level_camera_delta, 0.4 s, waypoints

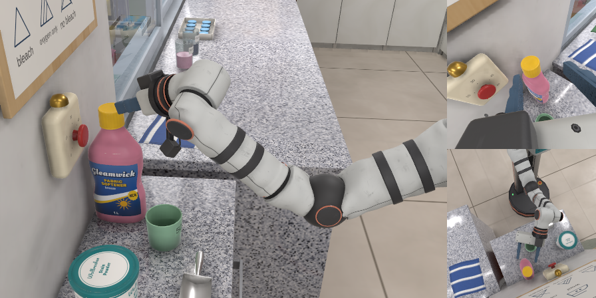R -170 385 786, -72 44 54, 60 1 80, 72. Camera 684, 1 51 86, 100 -3 0

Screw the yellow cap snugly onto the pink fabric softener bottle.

R539480492498486497500
